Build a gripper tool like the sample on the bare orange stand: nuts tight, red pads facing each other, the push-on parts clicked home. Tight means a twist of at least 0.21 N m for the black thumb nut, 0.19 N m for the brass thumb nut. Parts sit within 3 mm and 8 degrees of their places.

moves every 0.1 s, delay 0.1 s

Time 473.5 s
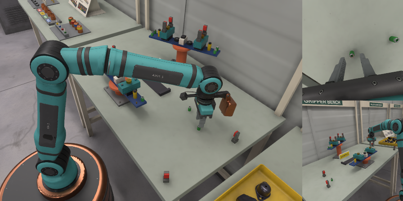C542 R552687419500600500492500600037

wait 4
R499498501
hold
hold
R499505500
R499513499
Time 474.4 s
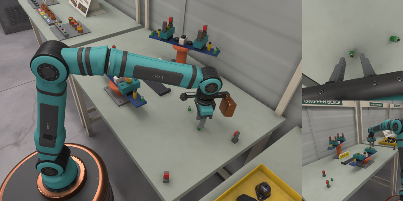C542 R552687419500600500492500600037

R499520499
R499522499
R499517500
R499510500
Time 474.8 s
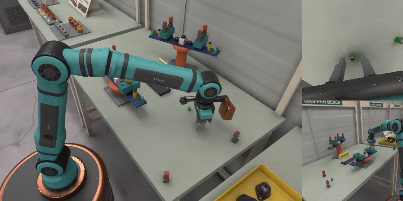C542 R552693419500600500492500600037

R499504500
hold
hold
R499499500500500500463
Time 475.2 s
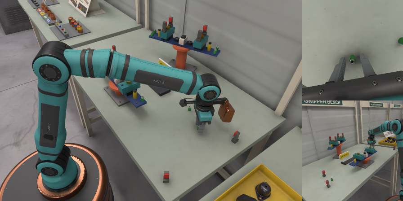C542 R552695419500600500492500600037

hold
hold
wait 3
R498490501
R497480501500499500500
